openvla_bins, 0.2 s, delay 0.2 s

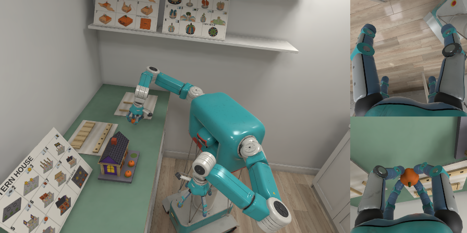R -248 24 1315, -31 73 61, -91 -3 -42, 27, tips 0 -19 123, 21 0 123, 0 21 123, -20 0 123. L 84 346 909, -10 81 58, -44 -55 71, 126, tips 0 73 123, 73 0 123, 0 -73 123, -73 0 123. Base. Camera 934, 10 -81 -58

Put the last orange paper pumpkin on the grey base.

137 145 95 133 109 118 24 128 128 128 128 128 128 128 128 128 128 128 128 128 128 128 128 128 128 255 128 128 128 128 128 128 128 128 128 128 128 128 128 128 128
